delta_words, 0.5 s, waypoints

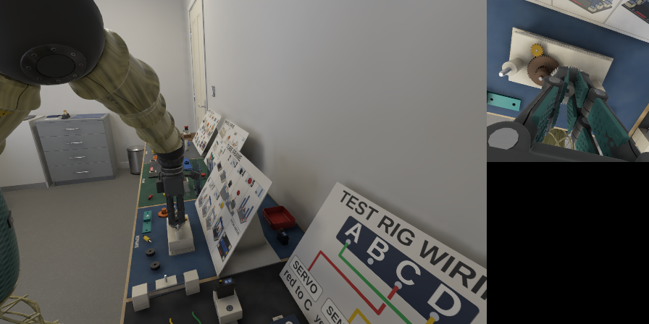R -212 427 671, 0 100 -1, 33 -1 -95, 10. Camera 520, 0 34 94, 100 -1 0

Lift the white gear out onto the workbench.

R right 21 up 34 near 57 tipaway 0 close 4
